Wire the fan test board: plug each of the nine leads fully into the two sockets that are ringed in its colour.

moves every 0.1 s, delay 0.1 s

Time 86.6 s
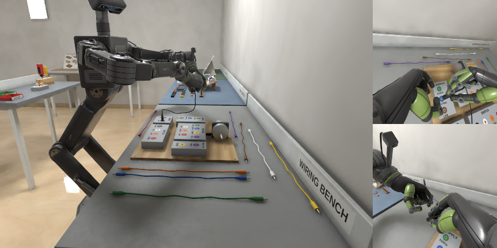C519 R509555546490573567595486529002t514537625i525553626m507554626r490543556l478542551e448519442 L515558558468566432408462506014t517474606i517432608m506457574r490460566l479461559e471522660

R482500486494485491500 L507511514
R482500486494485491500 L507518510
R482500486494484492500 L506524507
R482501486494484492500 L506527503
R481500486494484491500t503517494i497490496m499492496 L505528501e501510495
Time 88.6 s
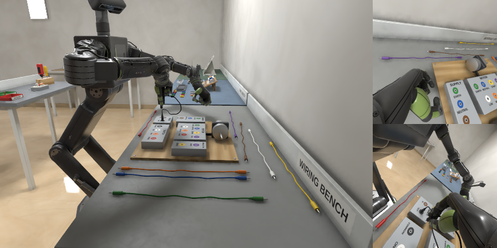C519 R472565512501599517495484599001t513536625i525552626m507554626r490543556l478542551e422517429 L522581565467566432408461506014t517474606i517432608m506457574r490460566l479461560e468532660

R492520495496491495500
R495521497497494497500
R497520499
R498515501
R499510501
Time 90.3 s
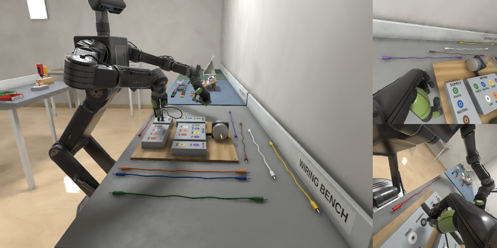C519 R469579510507599511480491597001t513536625i525552626m507554626r490543556l478542551e422520429 L522581565467566432408461506014t517474606i517432608m506457574r490460566l479461560e468532660

R501504501498500501500
R501505502497500502500
R501505502497500502500
R500505501
R500504501
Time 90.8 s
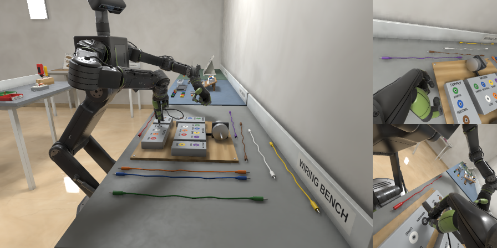C519 R470582510505600507480494598001t513536625i525552626m507554626r490543556l478542551e425521430 L522581565467566432408461506014t517474606i517432608m506457574r490460566l479461560e468532660

R499504501
R499503501
R499502500t503517494i497490496m499491496
R499502500t504519493i497489496
Rt504521492m499490495
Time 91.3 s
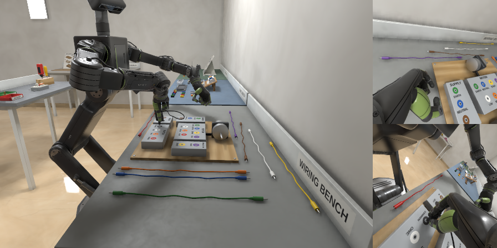C519 R470583510505600507480494598001t513536625i524552626m507554626r490543556l478542551e426522430 L521581565467566432408461506014t517474606i517432608m506457574r490460566l479461560e468532660

Rt504522492i496488496m499489495
hold
hold
R499502500
R499503500499500501500
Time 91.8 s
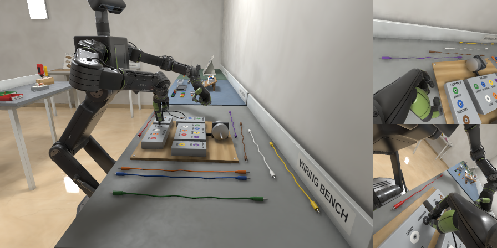C519 R470583510505600507480494598001t512537625i524550626m507554626r490543556l478542551e426522430 L522581565467566432408461506014t517474606i517432608m506457574r490460566l479461560e468532660

R498505499
R498507499
R498507499
R498508498
R498508498
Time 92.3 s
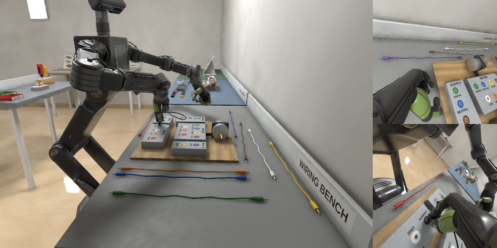C519 R470585510504600506480495598000t510536625i524549625m507554626r490543556l478542551e426523431 L521581565467566432408461506014t517474606i517432608m506457574r490460566l479461560e468532660

R498509498499500501500
hold
hold
hold
hold
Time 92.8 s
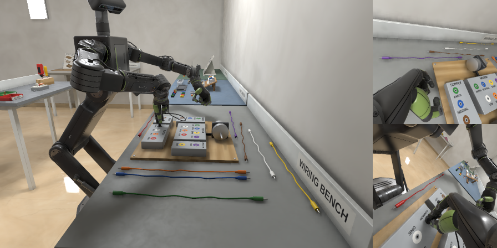C519 R470586510504600506480495598000t510537625i524549625m507554626r490543556l478542551e426523431 L521581565467566432408461506014t517474606i517432608m506457574r490460566l479461560e468532660

hold
L499491500
R498504499t507517494i498495498m499492496r500499501l500499501 L499481500
Rt506505498i500506500m499502498r500498504l501497503 L500469500
R499503499t506494499i500514500m499510499r500499506l501498507 L499463500
Rt505491500i501515501m500511500r500498508l501498507 L499467500
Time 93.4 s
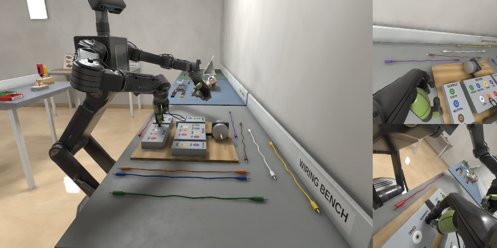C519 R470586510504600506480495598002t510537624i524552626m507556625r490542558l478540553e426523431 L522572565468566432408461506014t517474606i517432608m506457574r490460566l479461560e468529660

R499501501t504490500i500515499m500510500r500499506 L499477499e503488500
R499498501t501495500i500507499m500504500r500498505 L499488500
R499496501t500499500i500501499r500500504l500500501
R499495501m500499500
R499492501
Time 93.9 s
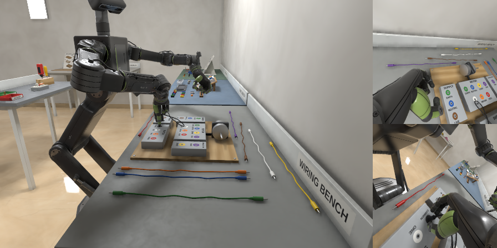C519 R470586510503600506480495598024t515528624i524567625m506566625r490540567l479539559e426523431 L522564565467566432408461506014t517474606i517432608m506457574r490460566l479461560e469524661

R500483499r500501500
R500473498r500500499
R500464496r500500498
R500458494
R500455494e497483497
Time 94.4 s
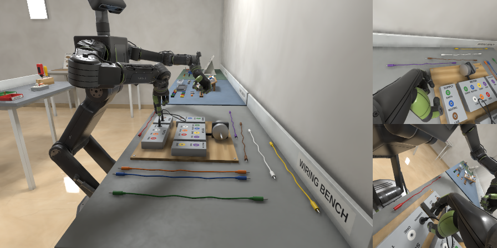C519 R470573508504600506480495598022t515528624i524566625m506566625r490540567l478539559e425520430 L522564565467566432408461506014t517474606i517432608m506457574r490460566l479461560e469524661

R500455494
R500455493
R500458490
R498469484501500500500
R495481480
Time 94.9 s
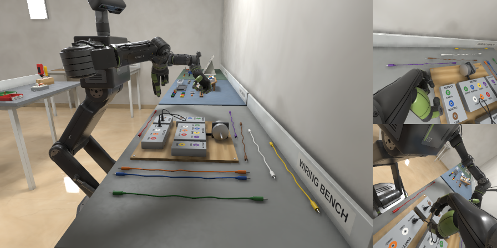C519 R471550503504600506480495598022t515528624i524566625m506566625r490540566l478539559e422512428 L522564565467566432408461506014t517474606i517432608m506457574r490460566l479461560e469524661

R494493480
R495500484
R497502491
hold
hold
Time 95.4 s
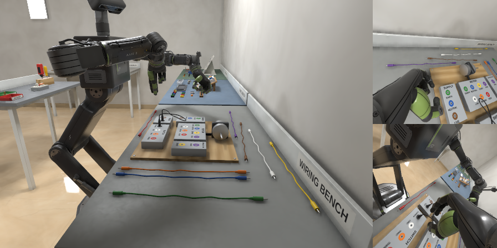C519 R469548495504600507480494598022t515528624i524566625m506566625r490540566l478539559e415511427 L522564564467566432408461506014t517474606i517432608m506457574r490460566l479461560e469524661

hold
hold
B500499500
B501494500
B504485500
B506474500
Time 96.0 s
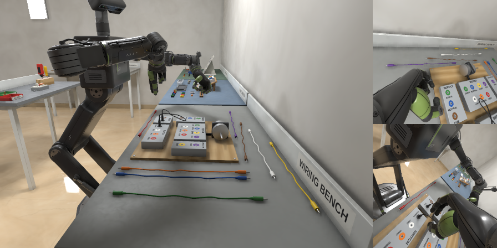C519 R469548495504600506480495598022t515528624i524566625m506566625r490540566l478539559e415511426 L522564564467566432408461506014t517474606i517432608m506457574r490460566l479461560e469524660

B508464500
B510455499
B512449499
B513445500
B513443500
